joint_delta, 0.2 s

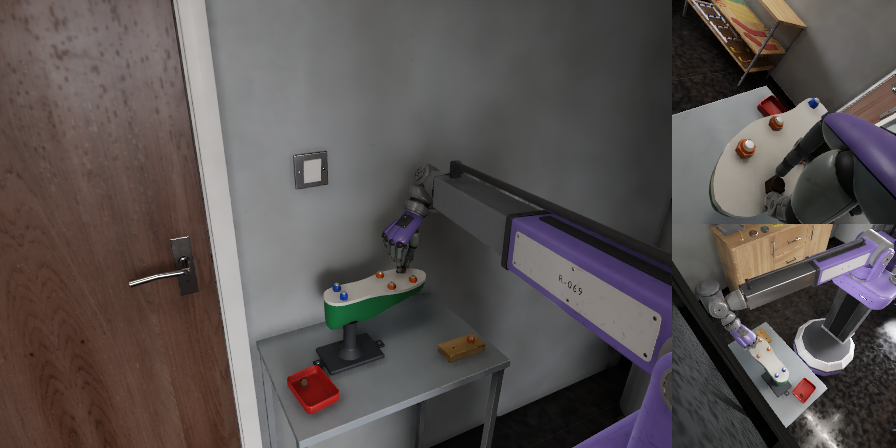R joints 13 87 282 33 -104 -116, 747 -71 208, 0 0 -100, -28 96 0, 2, tips 13 31 123, 17 64 122, 7 33 70, -8 29 65, -17 31 57. Torso joints 694. Base. Camera -52 488 755, 83 -39 -41, -43 -90 -2

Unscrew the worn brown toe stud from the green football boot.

R500500500500500501509t502492500i499507501m500501505r500500503l500500504 B500500500
